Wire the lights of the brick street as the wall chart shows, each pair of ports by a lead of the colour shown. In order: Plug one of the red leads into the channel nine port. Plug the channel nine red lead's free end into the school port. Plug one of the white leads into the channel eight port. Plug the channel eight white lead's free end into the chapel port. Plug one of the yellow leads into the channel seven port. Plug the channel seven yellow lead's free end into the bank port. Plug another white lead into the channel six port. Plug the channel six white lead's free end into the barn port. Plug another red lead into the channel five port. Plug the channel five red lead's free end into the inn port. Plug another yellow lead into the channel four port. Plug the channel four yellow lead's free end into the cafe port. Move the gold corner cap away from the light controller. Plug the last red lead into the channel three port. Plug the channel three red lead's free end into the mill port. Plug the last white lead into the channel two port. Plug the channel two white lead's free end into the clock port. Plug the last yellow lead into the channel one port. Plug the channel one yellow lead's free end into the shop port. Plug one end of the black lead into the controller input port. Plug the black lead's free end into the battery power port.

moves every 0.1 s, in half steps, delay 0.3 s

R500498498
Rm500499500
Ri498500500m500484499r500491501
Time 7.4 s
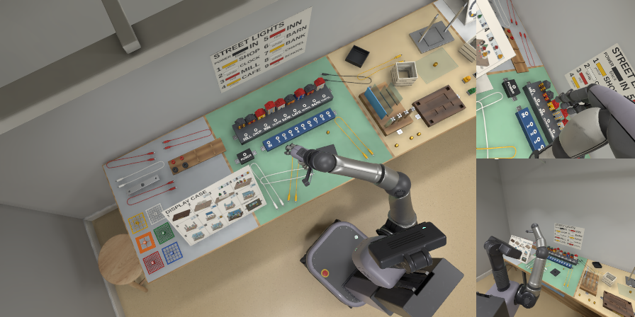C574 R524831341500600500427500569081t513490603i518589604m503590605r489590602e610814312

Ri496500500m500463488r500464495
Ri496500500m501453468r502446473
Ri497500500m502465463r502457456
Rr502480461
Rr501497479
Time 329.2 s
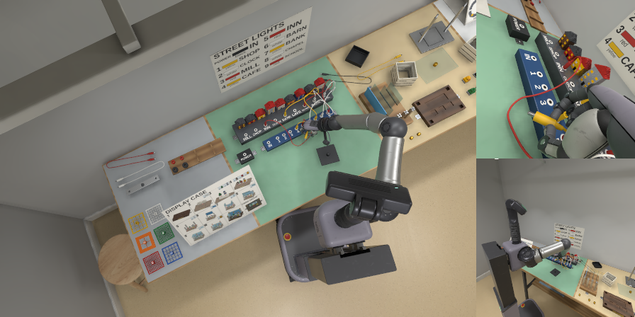C574 R543904395490599491408495539002t515528590i517547592m506538553r491536547e610808362

R482472549560456505500t503515491i501486490
R484474551560458509500t503517490i502484489
R482474551559458515500t503519488i504483487
R482476551559460519500t502521487i504481486
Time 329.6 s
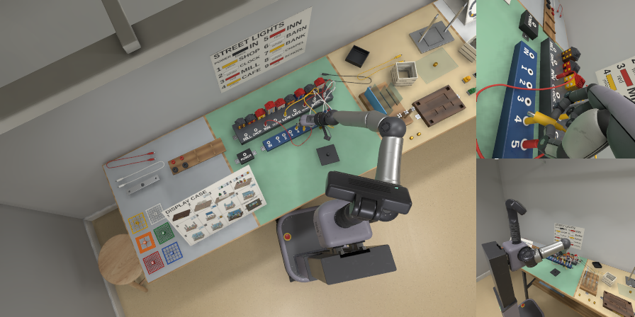C574 R540899404492598520401489511002t515528590i517547592m506538553r491536547e610809362

R484478551559462523500
R486478553557464525500
R487480557551468524500
R487482559541474522500
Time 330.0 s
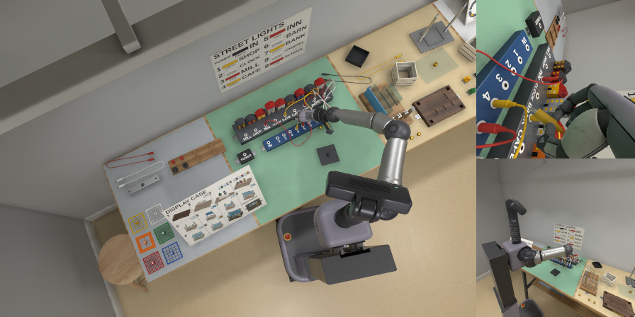C574 R536894414476585547403483482001t517529590i516546591m506538553r491536547e618820362

R485486555529482517500
R484488549517490513500
R486490535
R489494524t501516490i503484488r500500499
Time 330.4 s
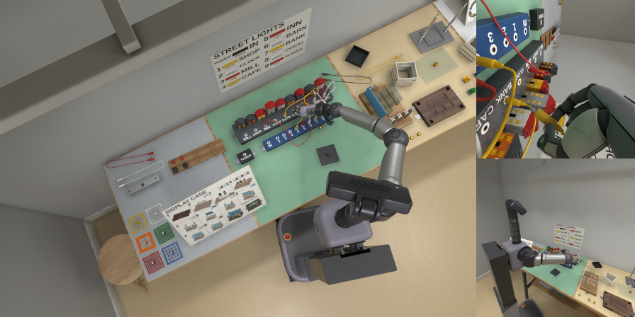C574 R533891422457566562411480460000t516529590i516547592m506538553r491536547e621837360

R493496512502500500500t501512493i503488492m500501499
Rt500509495i502491494
hold
Rm500499500
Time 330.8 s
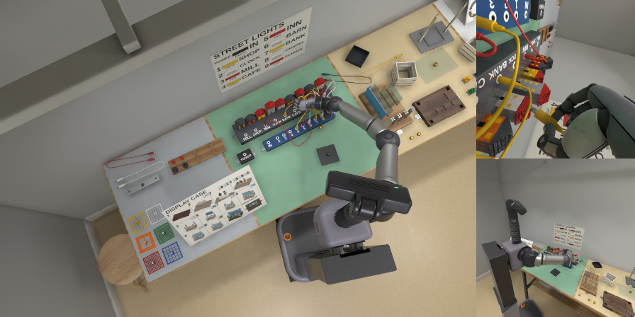C574 R530889430449557565415478453000t516529590i516547592m506538553r491536547e616842361

hold
hold
hold
hold
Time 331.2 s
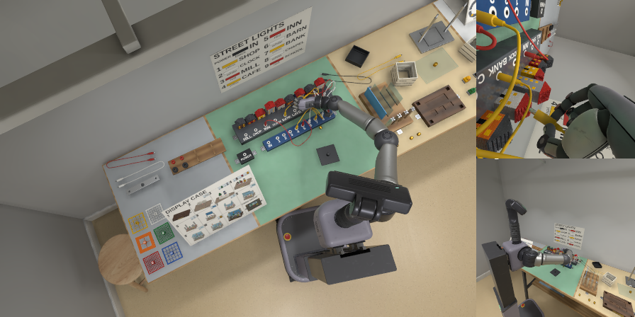C574 R530889432449556565415478452002t516529590i516547592m506539552r491536546e615842361

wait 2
R498504498
R500512498
R500526498502500500500
R500538500
R500546500504500498500
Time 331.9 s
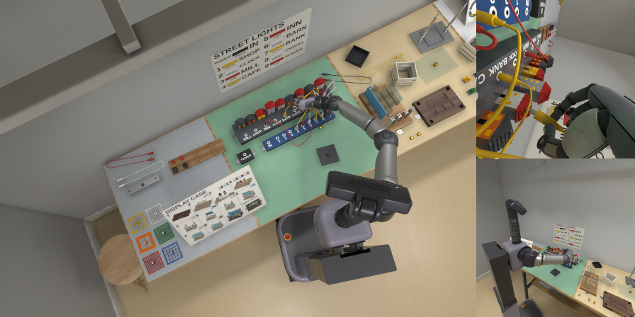C574 R530889432449557565415478453001t516529590i516547592m506538552r491536546e615842361

R502548502
R502540500
R502528500
R500516498
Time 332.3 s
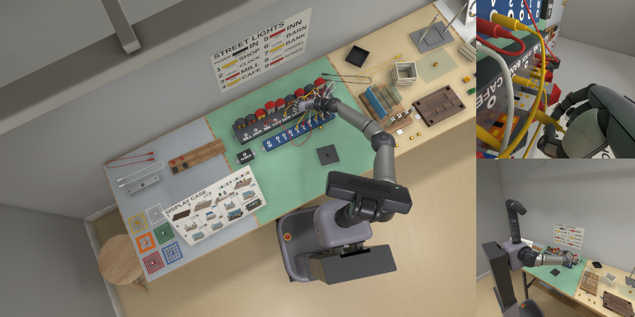C574 R530896432449556566415479452001t516529590i516547592m506538552r491536546e613846361

R498506498502500500500
hold
hold
hold
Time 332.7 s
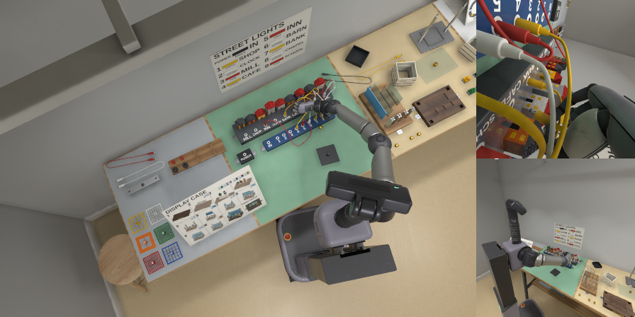C574 R531900432450556566415480452001t516529590i516547592m506538552r491536546e610850360

R500504498
R500512500
R500520500
R500524500
R498522498
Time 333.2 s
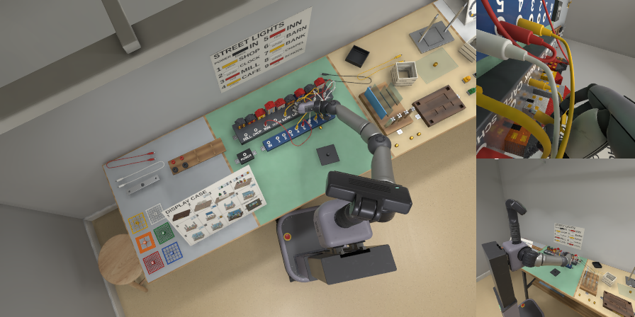C574 R531901432450555566415480452001t516529590i516547592m506538552r491536546e610850360

R498518498
R498514498
R498508498
Ri501489494m500500501r500500501
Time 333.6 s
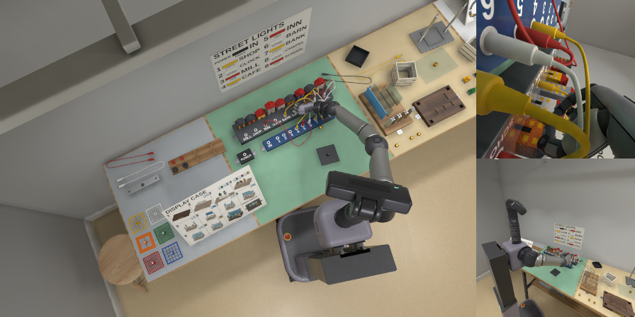C574 R531905432449555566415480452001t516529590i516547592m506538552r491536546e608852359

R500502498500500498500t500511495i501488493
R500502498t501513494i502486492
Rt501515492i502484490
Rt502518490i503482488
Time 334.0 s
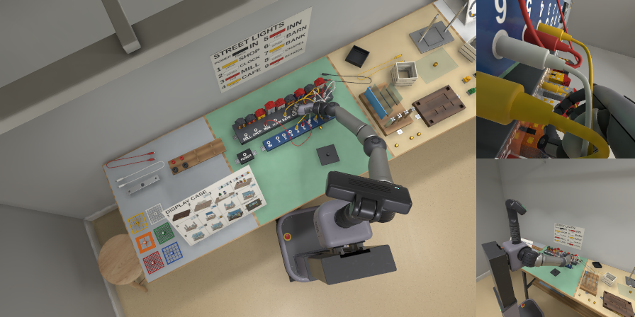C574 R530906432449555566415480452001t516529590i517547592m506538552r491536547e606853359

Rt502520488i504481486
Rt503522486i505480484
hold
R498502500i505479484
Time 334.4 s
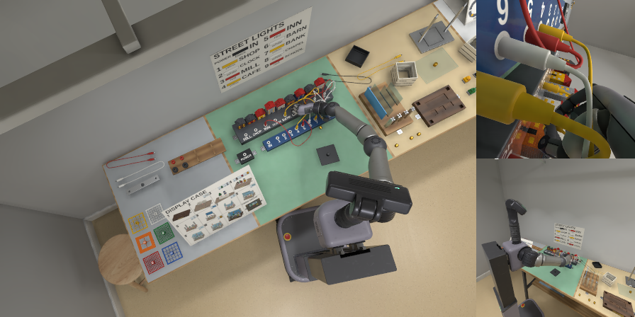C574 R531907432450556566415480452001t515529590i515547592m506538553r491536547e606853359

R498504496
R498506492
R499508488
R499510484498500500500
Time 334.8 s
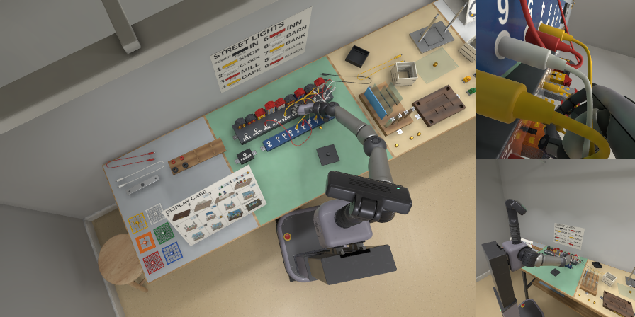C574 R531907432450555566415480452000t515529590i515547592m506538553r491536547e606853359

R499512486
R499516488498500502500
R498518492
R498520496498500502500
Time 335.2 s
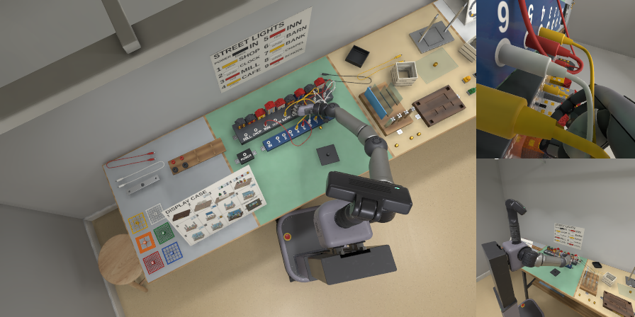C574 R531907431450555567414480452000t513529590i515547592m506538553r491536547e607854359

R498520498498500502500
R498522498498500502500
R500522498498500502500
R500516500
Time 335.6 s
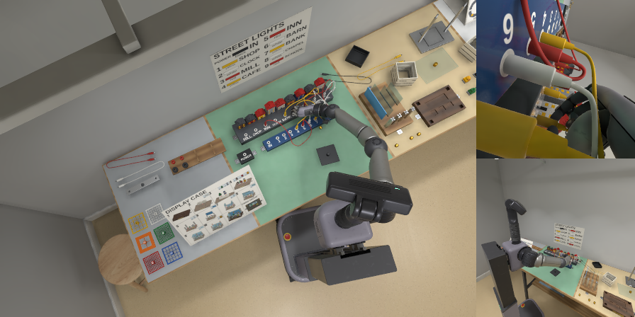C574 R530908430449555566415478452000t511530590i515547592m506538553r491536547e607855358

R500518498
hold
hold
hold
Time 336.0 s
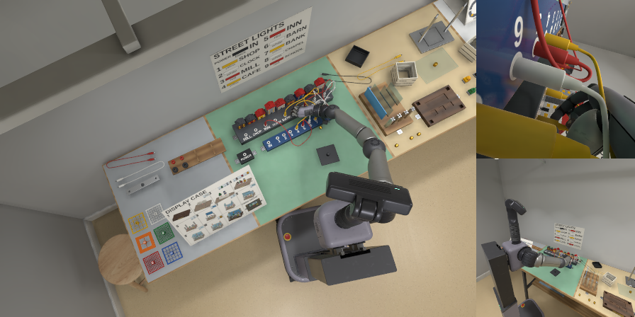C574 R530909430448555566415477453000t511530590i515547592m506538553r491536547e606856358

R500508500
R500500500500500500500
R500496500
R500494500
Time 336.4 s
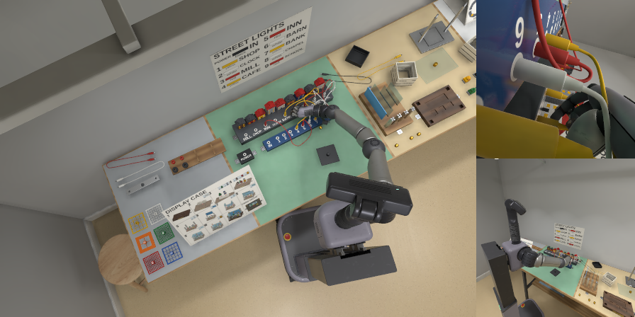C574 R530909430448555566415476453000t510530590i515547593m506538553r491536547e606856358

R500492498
R500492498
hold
Rt505523484i505478482
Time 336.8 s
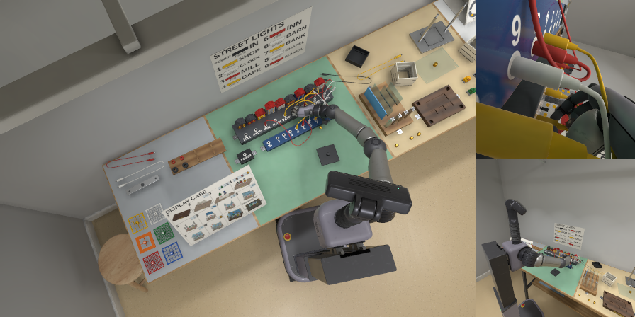C574 R530909430448555566415477453000t512530591i515547593m506538553r491536547e607856358

hold
hold
R498496498t505521486i504480485m500500501
R498498498t503511494i502491493m500499504r500498503
Rt502499498i499504498m500499507r500500505
